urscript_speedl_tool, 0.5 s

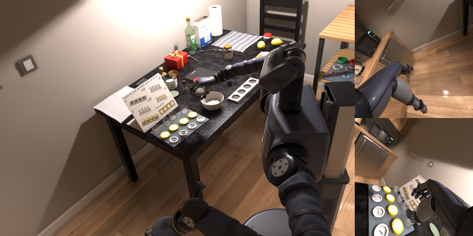R -35 958 1396, -55 83 -8, -82 -56 -12, 40, tips 15 19 124, 21 74 125, 4 74 126, -12 75 122, -27 77 109. L -148 846 492, 0 100 0, 95 0 -30, 96, tips 15 12 123, 21 -106 124, 4 -106 125, -13 -107 122, -28 -104 102. Base. Camera 1875, -9 61 78, 99 15 0

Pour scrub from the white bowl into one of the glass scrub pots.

speedl(in_tool([0.000, 0.002, 0.002, 0.00, 0.00, 0.00]), a=5) # right
rq_move(149) # right
set_thumb([0.000, 0.000, 0.000]) # right
set_index([0.000, 0.000, 0.000]) # right
set_middle([0.000, 0.000, 0.000]) # right
set_ring([0.000, 0.000, 0.000]) # right
set_little([0.000, 0.000, 0.000]) # right
speedl(in_tool([-0.002, 0.002, 0.000, 0.00, 0.00, 0.00]), a=5) # left
rq_move(0) # left
set_thumb([0.000, 0.000, 0.000]) # left
set_index([0.000, 0.000, 0.000]) # left
set_middle([0.000, 0.000, 0.000]) # left
set_ring([0.000, 0.000, 0.000]) # left
set_little([0.000, 0.000, 0.000]) # left
set_base([0.000, 0.000, -0.374])
